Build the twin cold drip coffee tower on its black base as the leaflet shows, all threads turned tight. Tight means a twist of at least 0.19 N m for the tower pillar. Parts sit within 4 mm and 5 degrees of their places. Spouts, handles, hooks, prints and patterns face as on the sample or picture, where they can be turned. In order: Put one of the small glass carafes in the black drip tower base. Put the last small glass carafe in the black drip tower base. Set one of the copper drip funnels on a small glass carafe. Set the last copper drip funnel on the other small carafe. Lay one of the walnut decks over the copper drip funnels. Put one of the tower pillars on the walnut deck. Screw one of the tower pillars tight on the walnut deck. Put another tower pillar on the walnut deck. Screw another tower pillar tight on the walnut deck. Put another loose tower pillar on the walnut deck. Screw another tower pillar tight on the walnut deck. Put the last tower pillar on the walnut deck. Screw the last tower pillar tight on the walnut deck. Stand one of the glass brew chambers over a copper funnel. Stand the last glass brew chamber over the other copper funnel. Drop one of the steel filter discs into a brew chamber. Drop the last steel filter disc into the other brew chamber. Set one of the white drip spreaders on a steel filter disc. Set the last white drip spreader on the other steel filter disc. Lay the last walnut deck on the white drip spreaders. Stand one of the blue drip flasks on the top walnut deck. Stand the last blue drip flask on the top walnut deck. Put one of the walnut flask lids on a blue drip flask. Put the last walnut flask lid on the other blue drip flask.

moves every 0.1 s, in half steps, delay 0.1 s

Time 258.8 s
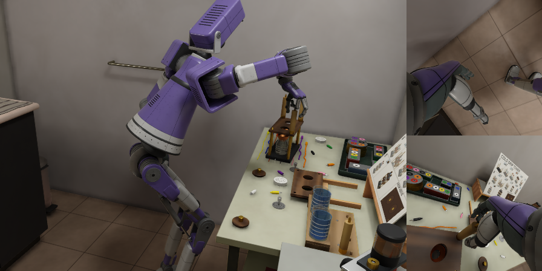C521 R612629655500600500570500429055t514512625i524582625m506582625r490541565e592561601 L453760733475560424492420440096t515512623i521394624m504394625r487393622e439652716

hold
R500498500
R500496500
R500488500
R500476500
R499454498e488474495
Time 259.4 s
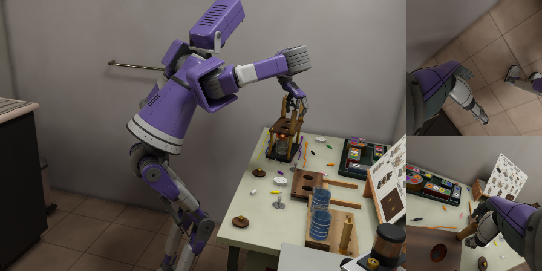C521 R612628655500600500570500429055t515512625i524582625m506582625r490540566e592561600 L453760733475560424492420440096t515512623i521394624m504394625r487393622e439652716

R499442490e484468486
R502464452e484484448
R505498412e484512411
R507518388500498500500e477524390
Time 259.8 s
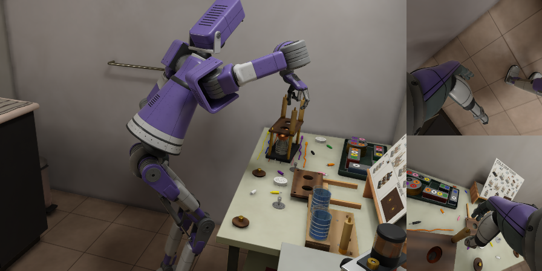C521 R612619651500600500570500429055t515512625i524582625m506582625r490540566e589556596 L453760733475559424492420440096t515512623i521394624m504394625r487393622e439652716

R506524382e467530385
R504520385
R505520387498498501500
R507522388
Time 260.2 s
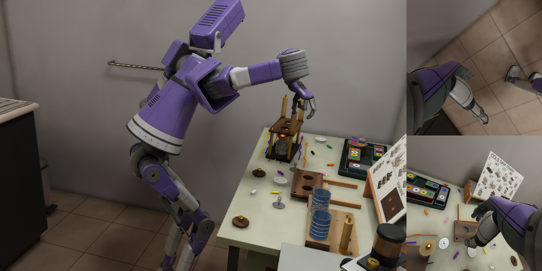C521 R613623627500600501571500430055t515512625i524582625m506582625r490540566e583563572 L453760733475559424492420440096t515512623i521394624m504394625r487393622e439653716

R506524384e438578399
R506522384500498500500e426588404
R505520387
R505520387
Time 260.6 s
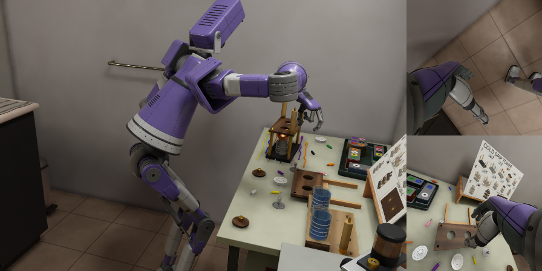C521 R615627604500600500572500431055t515512625i524582625m506582625r490540566e570578551 L453760733475560424492420440096t515512623i521394624m504394625r487393622e439653716

R506522384
R506522382
R507522386499498498500
R505520389
